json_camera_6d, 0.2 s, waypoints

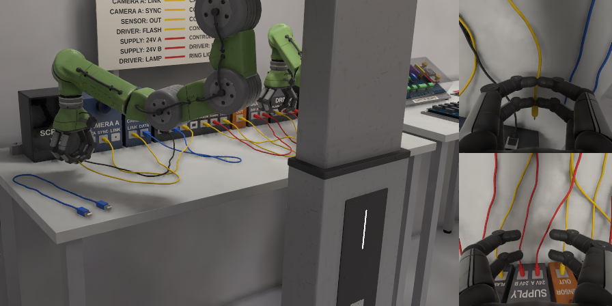R 158 -132 2001, -3 95 30, -84 14 -53, 40, tips 19 -28 130, 18 28 131, -18 28 130, -18 -28 131. L -410 24 1576, -2 95 30, -64 22 -74, 0, tips 18 9 131, 18 -5 131, -18 -9 130, -18 9 130. Base. Camera 551, 2 -95 -30
{"right": {"position": [0.158, -0.132, 2.001], "rotation": [0.549, 0.266, -0.793, -0.835, 0.143, -0.531], "gripper": 0.040, "thumb": [0.019, -0.028, 0.130], "index": [0.018, 0.028, 0.131], "middle": [-0.018, 0.028, 0.130], "ring": [-0.018, -0.028, 0.131]}, "left": {"position": [-0.410, 0.024, 1.576], "rotation": [0.769, 0.211, -0.603, -0.639, 0.218, -0.738], "gripper": 0.000, "thumb": [0.018, 0.009, 0.131], "index": [0.018, -0.005, 0.131], "middle": [-0.018, -0.009, 0.130], "ring": [-0.018, 0.009, 0.130]}, "base": [0.000, 0.000, 0.000]}

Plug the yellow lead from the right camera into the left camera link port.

{"right": {"position": [0.158, -0.132, 2.001], "rotation": [0.549, 0.266, -0.793, -0.836, 0.142, -0.531], "gripper": 0.040, "thumb": [0.019, -0.028, 0.131], "index": [0.018, 0.028, 0.131], "middle": [-0.018, 0.028, 0.131], "ring": [-0.018, -0.028, 0.131]}, "left": {"position": [-0.401, 0.011, 1.584], "rotation": [0.727, 0.223, -0.650, -0.687, 0.204, -0.698], "gripper": 0.000, "thumb": [0.018, 0.003, 0.128], "index": [0.018, 0.003, 0.126], "middle": [-0.018, -0.002, 0.126], "ring": [-0.018, 0.002, 0.126]}, "base": [0.000, 0.000, 0.000]}
